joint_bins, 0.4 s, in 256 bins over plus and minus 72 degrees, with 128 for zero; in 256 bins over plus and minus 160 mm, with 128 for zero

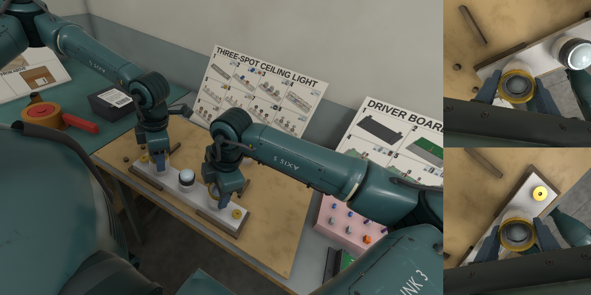R joints 91 35 -96 122 -92 85 -55, 353 -96 80, 0 0 -100, -62 -78 0, 53. L joints 100 34 -105 121 -88 78 -132, 354 94 81, 0 0 -100, -62 -78 0, 53. Torso joints 305. Base. Camera 87 -194 512, 66 28 -70, 49 -86 13

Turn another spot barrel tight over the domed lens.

128 128 127 128 128 128 185 117 126 128 130 128 127 129 71 116 128 128 128 128
